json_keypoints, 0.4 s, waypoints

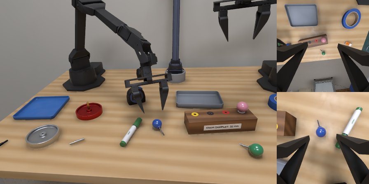R 392 -61 64, 40 18 -90, 34 -94 -4, 59. L 307 192 266, 0 8 -100, 6 100 8, 66. Camera 924 21 389, -87 -20 -44, -19 98 -7
{"right": {"points": [344.1, -83.0, 172.4, 378.2, -24.2, 65.9, 405.3, -98.4, 63.0]}, "left": {"points": [306.6, 182.0, 385.2, 309.1, 234.3, 268.9, 304.0, 148.7, 262.2]}}

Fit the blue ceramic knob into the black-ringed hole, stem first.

{"right": {"points": [347.6, -83.2, 154.7, 376.6, -22.5, 47.7, 420.1, -89.4, 51.3]}, "left": {"points": [306.5, 182.1, 385.1, 309.2, 234.3, 268.8, 304.0, 148.7, 262.1]}}
